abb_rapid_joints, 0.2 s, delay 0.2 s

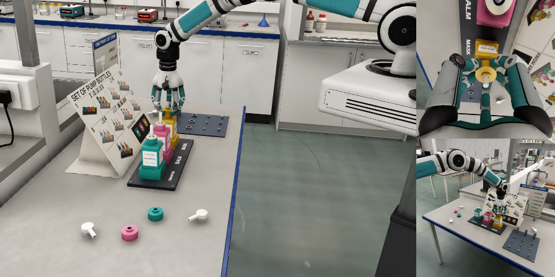R joints -9 70 55 1 55 23, 752 115 146, 0 1 -100, 97 -24 0, 35, tips 0 -25 146, 25 -8 146, 16 21 146, -14 21 146, -24 -8 146. Torso joints 868. Base. Camera -166 1035 633, 56 -71 -42, -77 -63 4
MoveAbsJ [-9.2,69.6,55.0,0.5,55.3,22.8], vmax, fine, tool0;
g_MoveTo 34.9;
Set_thumb [0.0,-25.3,145.8];
Set_index [24.9,-8.0,146.1];
Set_middle [15.5,20.7,146.2];
Set_ring [-14.5,20.5,145.9];
Set_little [-23.6,-7.6,146.2];
Set_torso [868.5];
Set_base [0.0,0.0,0.0];

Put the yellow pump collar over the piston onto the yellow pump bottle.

MoveAbsJ [-9.3,69.6,55.4,0.6,54.9,71.8], vmax, fine, tool0;
g_MoveTo 20.0;
Set_thumb [0.0,-13.6,140.0];
Set_index [8.6,-0.5,138.0];
Set_middle [5.9,5.0,137.2];
Set_ring [-4.7,7.3,138.0];
Set_little [-5.9,-3.4,137.3];
Set_base [0.3,0.0,0.0];
